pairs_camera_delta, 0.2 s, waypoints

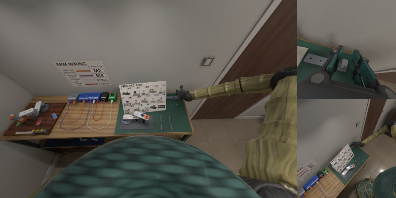R 316 -72 1028, -3 -21 98, 100 -3 2, 30. Head 4 52. Camera 883, 0 -61 -79

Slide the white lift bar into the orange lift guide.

position x=+0 y=+0 z=+0 rotation rx=+0.0 ry=+0.0 rz=-0.1 grip=-30 | head pan=+0.1 tilt=+0.0
